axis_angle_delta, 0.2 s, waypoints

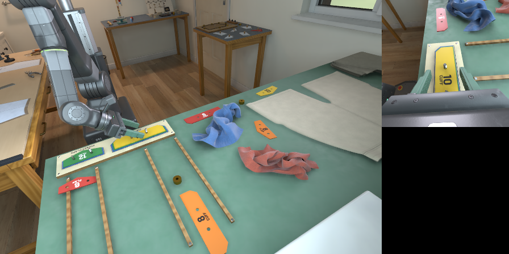R 407 103 828, -2 77 -64, 100 3 0, 62. Base. Camera 1059 56 1302, -73 30 -61, 43 90 -8

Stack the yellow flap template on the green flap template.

position: 0.0 2.2 2.0; rotation: 0.13 0.96 0.25 0.1
base: 0.0 0.0 0.0
